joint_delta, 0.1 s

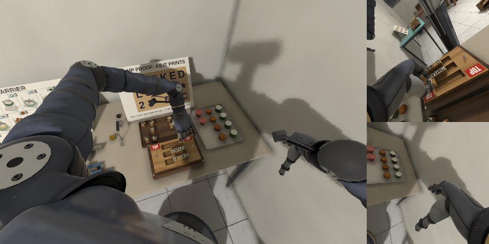R joints 52 45 -59 133 35 -98 69, 458 -147 260, 0 0 -100, 100 0 0, 96, tips 15 -12 123, 21 106 124, 4 106 125, -13 107 122, -28 104 102. L joints 77 48 -108 81 130 -75 -116, 432 232 112, -8 -9 -99, 68 72 -12, 4, tips 15 -33 124, 16 -61 125, 7 -44 67, -10 -40 58, -21 -40 53. Torso joints 784. Base. Head 29 52. Camera 116 36 708, 53 30 -79, 49 -87 0

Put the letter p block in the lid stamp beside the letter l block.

R500500500501500499501500 L497493502488499498497496t501490497i501510497m500500497r500499499l500499498 B500500500
